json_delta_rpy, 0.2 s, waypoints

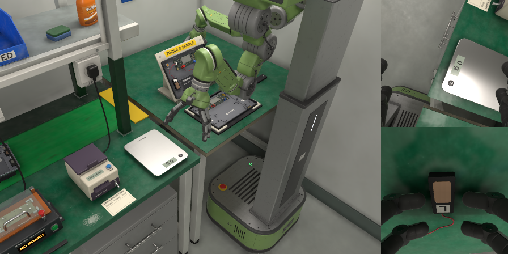R 712 -183 773, 33 -8 -94, 25 97 0, 37, tips 18 -27 130, 18 26 130, -18 26 130, -18 -26 130. L 57 508 967, -3 38 -93, 93 34 11, 126, tips 18 74 147, 18 -74 147, -18 -74 147, -18 74 147. Base. Camera -573 1140 1746, 53 -54 -65, -70 -72 3

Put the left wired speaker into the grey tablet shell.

{"right": {"position": {"x": 0.6, "y": -0.3, "z": 0.1}, "grip": 0.27, "thumb": {"thumb_x": 0.0, "thumb_y": 0.0, "thumb_z": 0.2}, "index": {"index_x": 0.0, "index_y": -3.0, "index_z": -1.0}, "middle": {"middle_x": 0.0, "middle_y": -3.0, "middle_z": -1.0}, "ring": {"ring_x": 0.0, "ring_y": 3.0, "ring_z": -1.0}}, "left": {"position": {"x": 0.5, "y": -0.2, "z": 0.1}}, "base": {"forward": -0.1, "left": 0.1, "turn_left": 0.0}}
